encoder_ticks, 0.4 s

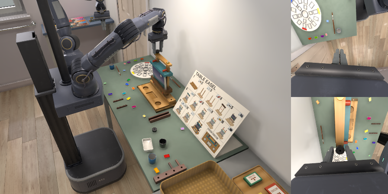R joints 11 44 46 72 -47 88 -59, 545 -142 299, -1 0 -100, -100 -9 1, 38. L joints -23 -5 -31 109 -23 74 74, 338 333 327, 1 0 -100, -96 26 -1, 2. Torso joints 572. Base. Camera -22 -1257 911, 31 73 -62, 91 -41 -4
2172,2551,2569,2863,1511,3048,1374,38,1781,1989,1699,3284,1783,2886,2885,2,572,0,0,2048

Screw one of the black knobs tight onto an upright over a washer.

2219,2584,2668,2871,1446,3079,817,38,1781,1989,1699,3285,1783,2885,2885,6,572,0,0,2048
